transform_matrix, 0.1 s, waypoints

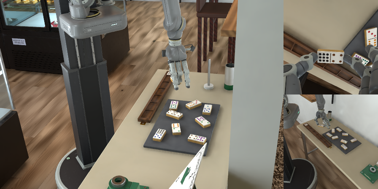R 335 325 109, 0 0 -100, 97 -25 0, 64, tips 0 -45 176, 30 94 176, 0 42 178, -30 105 172. Base. Camera 1799 -590 963, -79 39 -48, 47 88 -6
matrix: 0.253 0.968 0.002 0.335 0.968 -0.253 -0.003 0.325 -0.002 0.003 -1.000 0.109; gripper: 0.064; thumb: 0.000 -0.045 0.176; index: 0.030 0.094 0.176; middle: 0.000 0.042 0.178; ring: -0.030 0.105 0.172
base: 0.000 0.000 0.000

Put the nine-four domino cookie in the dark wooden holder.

matrix: 0.556 0.831 -0.006 0.227 0.831 -0.556 0.001 0.362 -0.003 -0.005 -1.000 0.106; gripper: 0.049; thumb: 0.000 -0.034 0.174; index: 0.030 0.095 0.176; middle: 0.000 0.028 0.175; ring: -0.030 0.108 0.170
base: 0.001 0.000 0.000
